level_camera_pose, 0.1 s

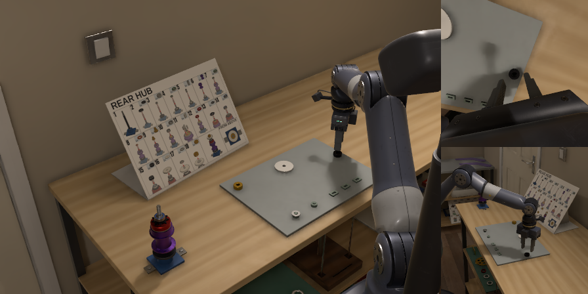R 335 880 1371, 0 100 0, 32 0 95, 42. Base. Camera 938, -2 54 84, 100 4 0
R584720593500600500532500595042 B500500500

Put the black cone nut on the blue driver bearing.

R584721593500600500532500595042
